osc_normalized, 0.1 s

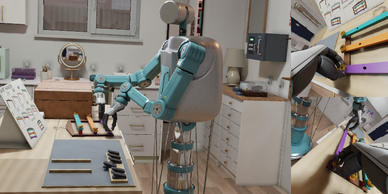R 424 -300 38, 0 0 -100, 3 100 0, 16, tips 15 32 123, 24 64 125, 6 62 124. L 394 21 39, 0 0 -100, -78 -63 0, 17, tips 15 -31 124, 24 -63 125, 6 -62 125. Base. Camera 559 2048 530, -16 -97 -15, -99 16 5

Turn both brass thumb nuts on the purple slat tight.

[-0.004, 0.003, -0.001, 0.000, 0.001, -0.232, 0.98, 0.000, 0.000, 0.000, 0.000, 0.000, 0.000, 0.000, 0.000, 0.000, 0.006, -0.002, -0.003, 0.000, 0.000, -0.231, 0.97, 0.000, 0.000, 0.000, 0.000, 0.000, 0.000, 0.000, 0.000, 0.000, 0.000, 0.000, 0.000]
